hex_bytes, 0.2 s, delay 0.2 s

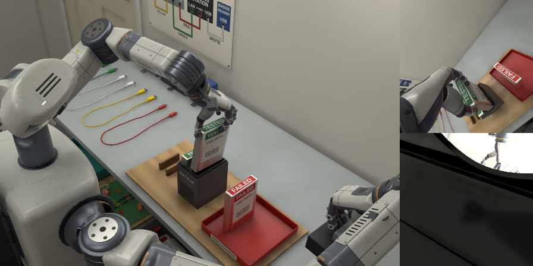R 307 744 610, 0 100 0, -65 0 76, 11, tips 15 31 124, 22 57 125, 4 58 125, -13 57 122, -28 54 109. L 38 715 923, -15 99 5, -86 -10 -50, 75, tips 15 -4 125, 22 -73 125, 4 -114 123, -13 -111 120, -27 -91 108. Base. Camera 998, 1 62 78, 100 -1 0

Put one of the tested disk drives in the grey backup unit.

800800800800800800FFF8008008008008008008008008008008008008008008008187E881480A7FF7FF5FA8008008007FA7F28098027F380080580F7FF800800800800800800
